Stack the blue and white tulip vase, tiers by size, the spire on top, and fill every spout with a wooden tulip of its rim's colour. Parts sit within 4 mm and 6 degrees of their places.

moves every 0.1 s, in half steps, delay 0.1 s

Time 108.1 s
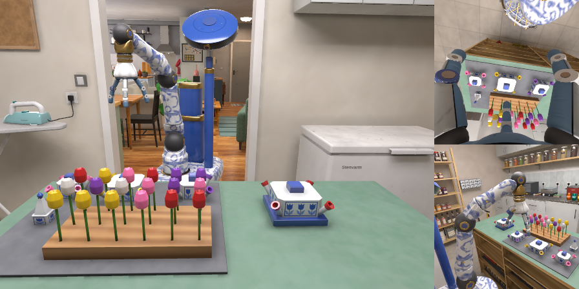C517 R411537524500600501595500467142t500418647i571541647m429541647e441516587

hold
B503502504
B510507513
B519513525
B528519536
B535524545
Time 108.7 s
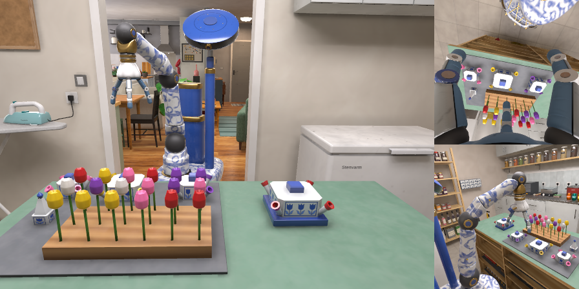C517 R418537516500600500596500473142t500418647i571541647m429541647e443516582

B540528551
B542530554
B541529554
B539527550
B534524544
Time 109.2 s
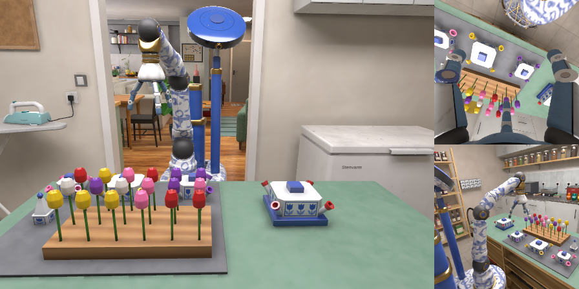C517 R447537486500600501600500492142t500418647i571541647m429541647e458516557

B527519535
B519513525
B509506512
hold
hold
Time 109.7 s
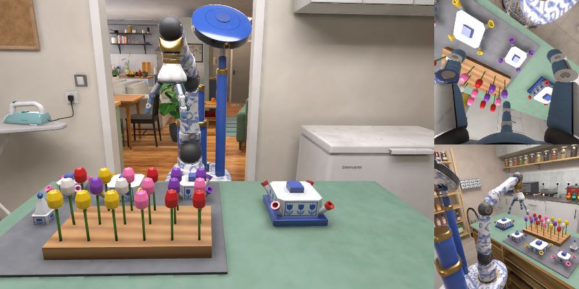C517 R464537474500600501600500502142t500418647i571541647m429541647e470516543

hold
hold
hold
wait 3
Re498488507
Re498482511
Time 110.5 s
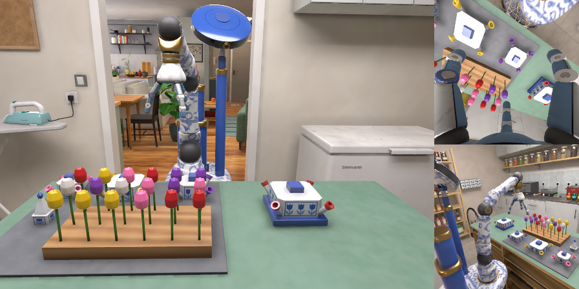C517 R463537474500600500600500501142t500418647i571541647m429541647e470516543

Re496480514
R500502500e496480514
Re496476514
Re496472514
Re496470514
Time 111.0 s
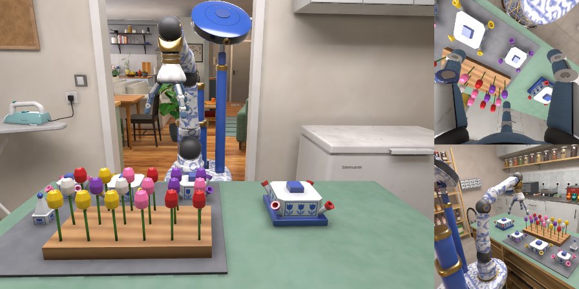C517 R463537474500600501600500502142t500418647i571541647m429541647e469511547

Re495468515
Re495466515
Re495462515
Re496460514
Re496460514
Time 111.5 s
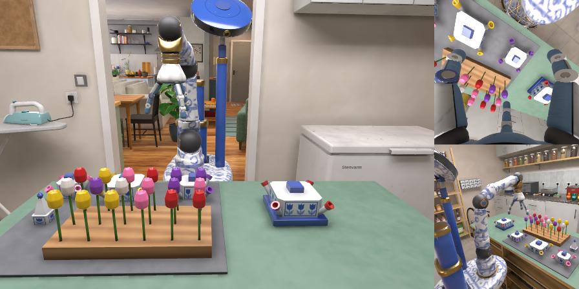C517 R463537474500600501600500502142t500418647i571541647m429541647e468502551

Re496460512
R500500500e495460510
Re497460510
Re496460508
Re496460508
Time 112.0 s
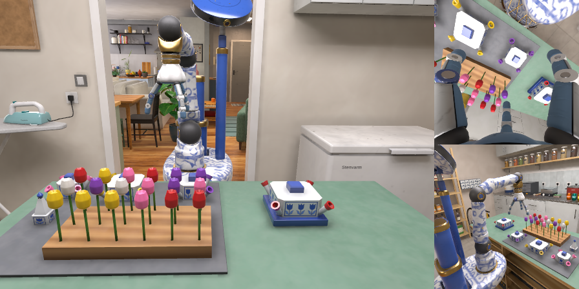C517 R463538474500600501600500502142t500418647i571541647m429541647e467491554

Re498460507
Re499460504
Re499460503
Re499460503
Re498460501
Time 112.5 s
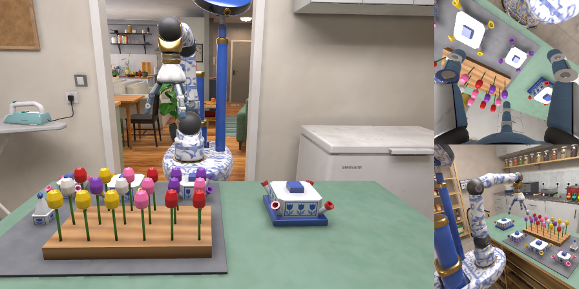C517 R463537474500600501600500502142t500418647i571541647m429541647e466480555

R499498498e500460500
Re500460500
Re499460498
Re501460497
Re501460497
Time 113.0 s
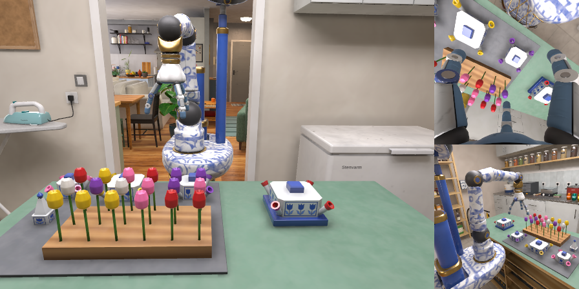C517 R463537474500600501600500502142t500418647i571541647m429541647e466469555

Re501460496
Re502460495
Re502460495
Re502460493
Re502464493
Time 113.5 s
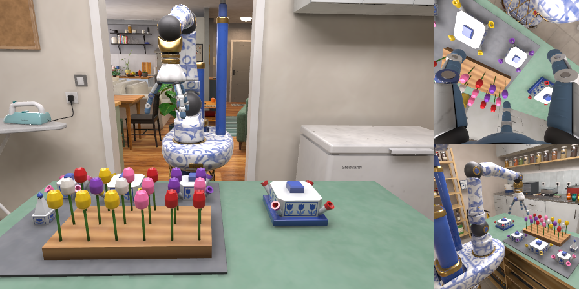C517 R463537474500600501600500502142t500418647i571541647m429541647e467458553

Re502470493
R500498500e502476495
Re502480495
Re502484495
R500498500e501486497
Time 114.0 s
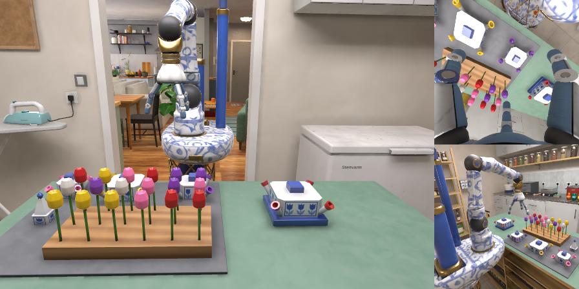C517 R463537474500600501600500502142t500418647i571541647m429541647e468450551

Re501488497
hold
R500498500
hold
hold
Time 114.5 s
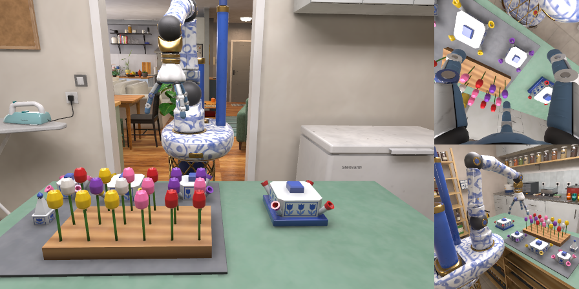C517 R463537474500600500600500502142t500418647i571541647m429541647e468447551

hold
R487510498
R473526495t500503500i498499500m502499500
R454542489t500508500i493496500m507496500
R438556486t500512500i490494500m510494500
R430564487t500510500i491495500m509495500
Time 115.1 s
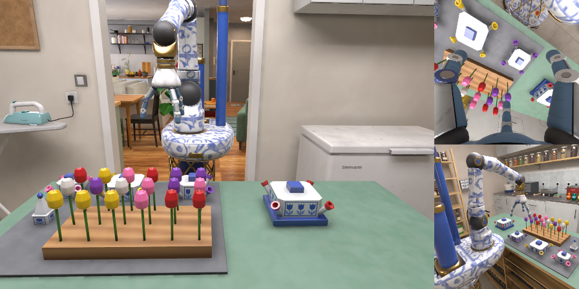C517 R458543473500600501600500502140t500422647i568539647m432539647e468448547

R428568489t500508500i491495500m509495500
R431570490t500506500i491495500m509495500
R433574490t500505500i491495500m509495500
R433576492t500506500i491495500m509495500e491524427
R435576491t500507500i491495500m509495500
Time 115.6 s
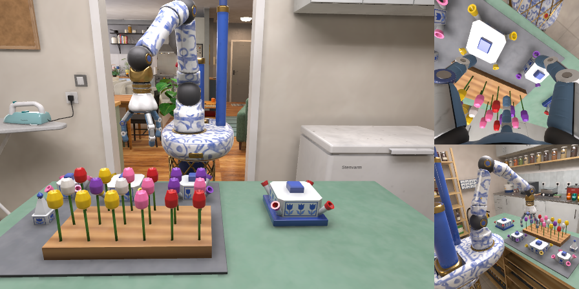C517 R439562470500600501600499502108t500436647i553530647m447531647e467452529

R439574490t500507500i491494500m509494500
R444572492t500508500i490494500m510494500
R460558495t500508500i490494500m510494500
R477540495t500508500i490494500m510494500
R490520497t500508500i495498500m505498500
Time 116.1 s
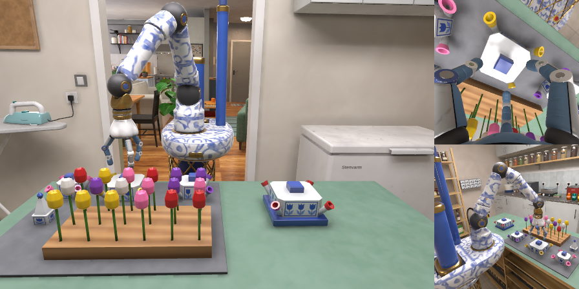C517 R424582468501600501600499502079t500447647i539522647m461522647e461461512

Rt500510500i495497500m505497500
Rt500512499
Rt500507498i489494497m511494497
R500502500t500502500i497498500m503498500
R500516500t500504500i499500500m501500500
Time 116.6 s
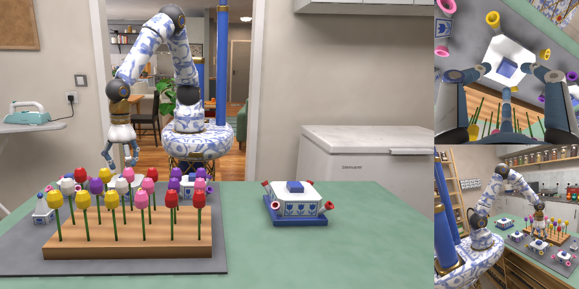C517 R422584468500600501600500502055t500462646i530517647m470517647e459462510

R500532500t500505500i496498499m504498499
R499540498t500501500i501501500m499501500
R499538498500498500500t500501500
R500522500
hold
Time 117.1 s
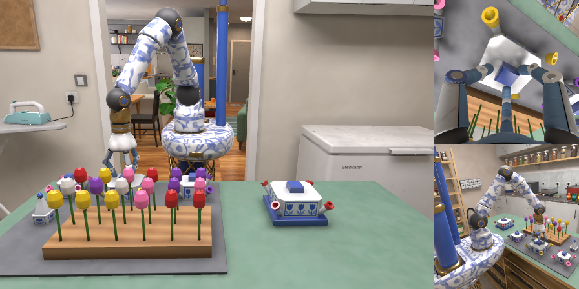C517 R422592467500600501600500502049t500465646i527516646m473516646e457466505

hold
Rt500502500i498499500m502499500
Rt500507500i493496500m507496500
Rt500511500i490494500m510494500
Rt500511500i491494500m509494500
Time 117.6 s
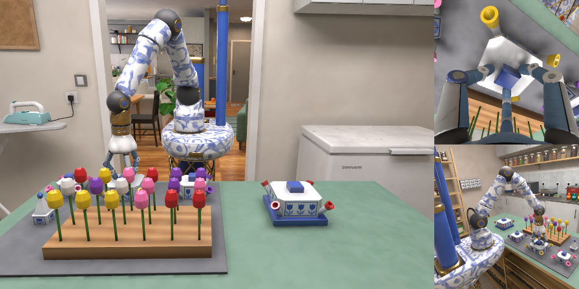C517 R422593468500600501600500502046t500469646i526516646m474516646e457467505

Rt500502499i494496497m507496497
Rt500509494i481490489m519490489
Rt500519488i470484480m530484480
Rt500522488i468484479m532484479
R499494498i469486481m531485481
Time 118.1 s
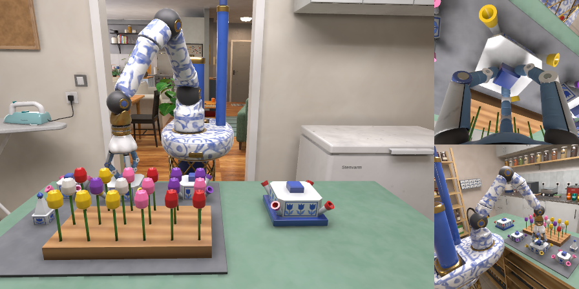C517 R422593468500600501600500502034t500476645i523511646m477511646e457467505

R500480500t500520490
R502466499
R515462499
R528460496e530482519
R556458491
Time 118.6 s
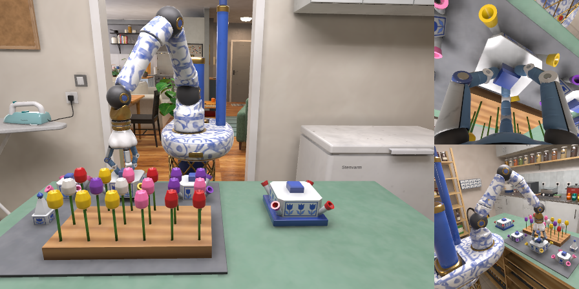C517 R423588467500600500600500502033t500477644i523511645m477511646e459464508

R579454485
R591452487
R593452486
R595452488t500516492i468487481m532488481
R596452490
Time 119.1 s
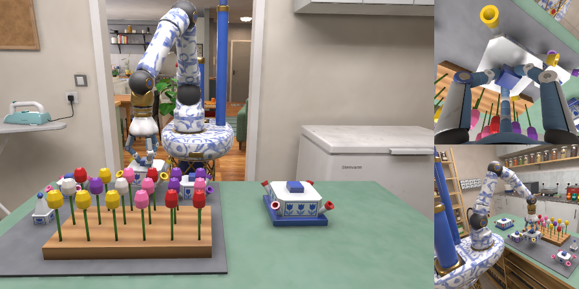C517 R444576464499600500600501502031t500480643i523510645m477510645e471458517

R595452492
R595454492i468488480m532488480
R595456494
R597460493e528494524
R601470492
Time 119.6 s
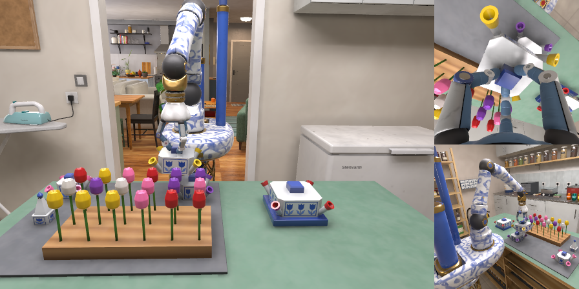C517 R470564461499600501600501502031t500480643i523510645m477510645e478453527

R604480489t500515492i467489480m533488480
R604488487
R602494483
R602498481
R603502479
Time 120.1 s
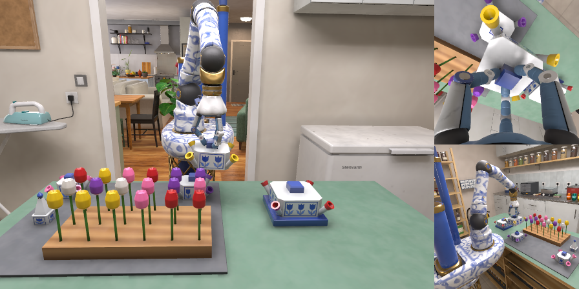C517 R498560457499600501600501502030t500480643i523510645m477510645e487455526

R602504477t500514493i466488479m534489479
R602504477e553532477
R601504475
R601506475
R599508474
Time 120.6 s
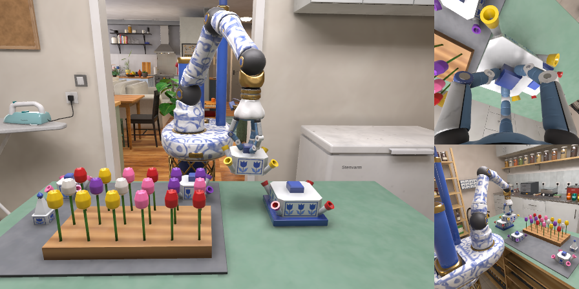C517 R526561451499600501600501502030t500480643i523510645m477510645e501463519

R599508474
R599510474t500513494m535489479
R593512474i465489478
R571512479
R547510488m535489478
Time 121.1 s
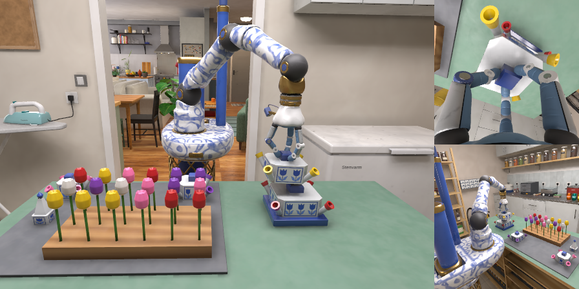C517 R554565444499600501600501502031t500480643i523510645m477510645e515479510

R523502494t500512494
R506498498
Ri464489478
hold
Rm536489478
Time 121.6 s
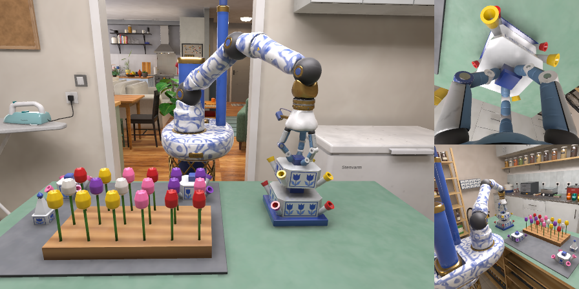C517 R560567442499600501600501502031t500480643i523510645m477510645e518484508

hold
Rt500511495m536490478
R498494501i464490478
hold
hold
hold
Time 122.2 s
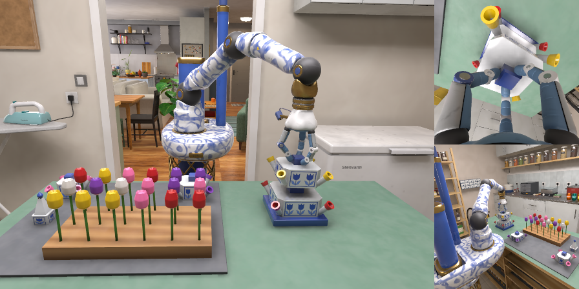C517 R560567442500600500600500502031t500480643i523510645m477511645e517483508

R499506503499502498500
R498518505500502494500
R499524504t500510495
R498522501
R498522501m536491478
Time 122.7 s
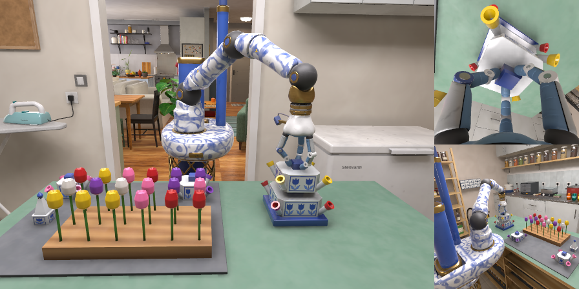C517 R560571442502600501600498501031t500480643i523510645m477511645e517483508

R498520501i464491478e509508501
R498510501t500510496
hold
Rt500509496
hold
R500500500t500507497i473490485m527489485
R500502500t500502499i490498496m510498496
Rt500499500i500501500m500501500
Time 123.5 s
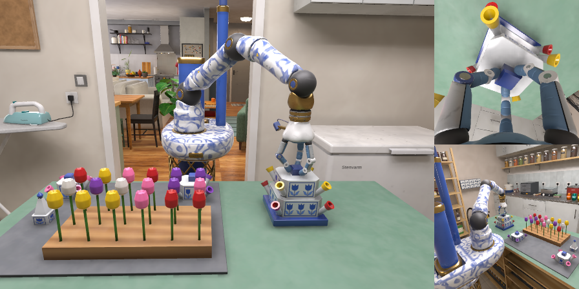C517 R560575442502600500600498501032t500479644i523510645m477510645e518485508

Rt500499500i501501500m499501500
Rt500498500i501501500m499501500
Rt500498500i501501500m499501500
R500498500t500494501i504503500m496504500
R500482500t500491502i506506501m494506501
R498464501t500491502i504505501m496505501
R489462504
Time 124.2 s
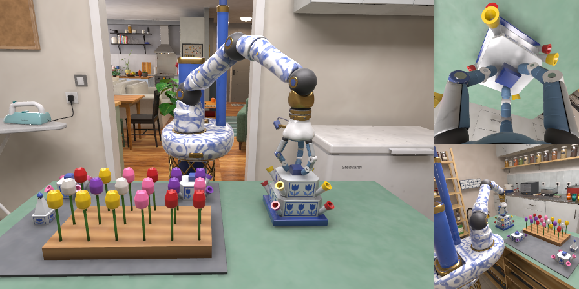C517 R560573442502600500600498501048t500470645i529515646m471516646e518484508

R475468507t500496501
R446474515
R419478524t500501500i498499500m502499500
R402480530t500504499i495498499m505497499
R398484529t500502500i499499500m502499500
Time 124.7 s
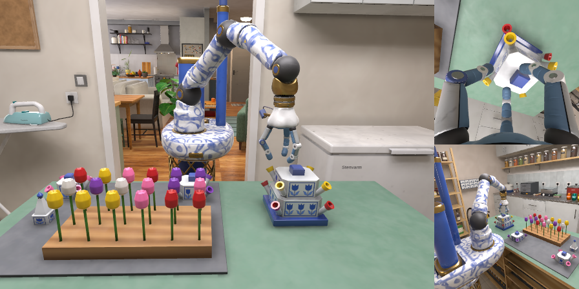C517 R546565446503600500600497501051t500466646i529517646m471517647e511474513

R397490532t500504500i495497499m505497499
R397498532t500499501i501501501m499501501e456458530
R401516533501500504500
R406534533t500498500
R408544532
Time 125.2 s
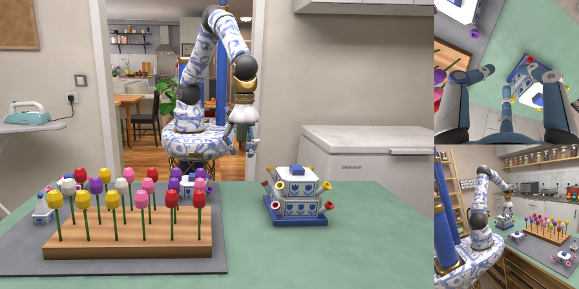C517 R518566455502600500600498502048t500468647i527516647m473516647e497461521

R408544532501500504500m499500500
R408542532
R407540531
R405538531
R411536529
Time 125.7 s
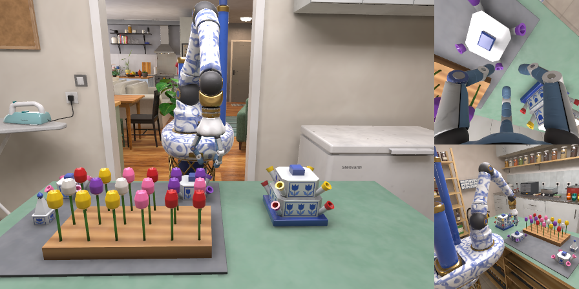C517 R493578464501600501600499501049t500467646i528516647m472516647e488457522

R431530522499498503500
R454522514
R477512508501500502500
hold
R500500500
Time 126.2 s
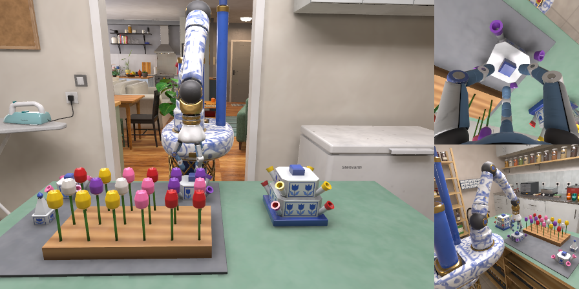C517 R479584469500600500600500502049t500467646i528516647m472516647e482457520

hold
R500502500t500502500i498499499m502499499
R502518499t500503499i495497498m506497498e511510488
R502532499t500502500i498499500m502499500e513518476
R501538497t500503499i496497499m505498499
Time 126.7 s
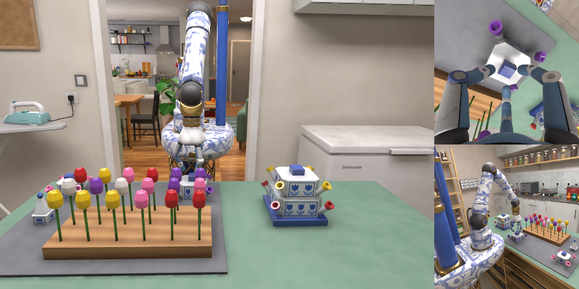C517 R480587469500600501600500502043t500470646i525515646m475514646e483458518

R499536498t500508498i490494497m510495497
R500524500t500500501i501501501m499501501
Ri504502501
Ri505504502m494504502
Rt500502500i498499500m501499500
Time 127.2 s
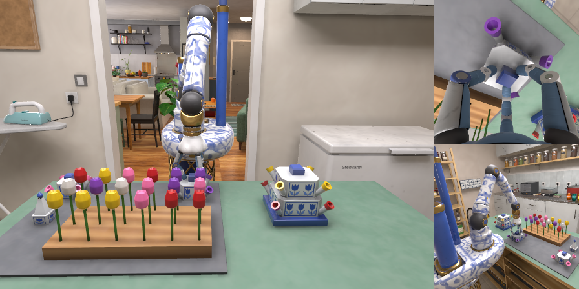C517 R480593469500600501600500502041t500471647i525514646m476514647e485462513

Rt500509500i492495500m508495500
Rt500512500i489494500m511494500
Rt500503499i496498499m504498499
Rt500507495i487493492m513493492
Rt500516490i476487484m524487484
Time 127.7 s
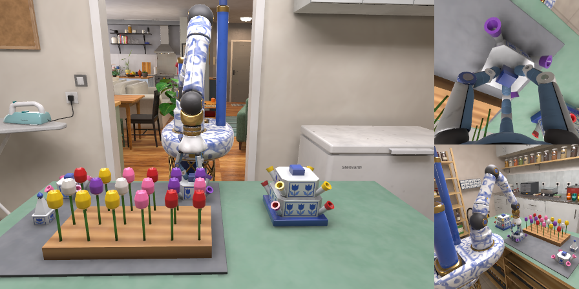C517 R480593469500600500600500502031t500478647i521512647m479512648e484462513

R498496501t500522488i470484480m530484480
R498480501
R502466499i470485480m530485480
R513460495t500521488
R528458490m530484479
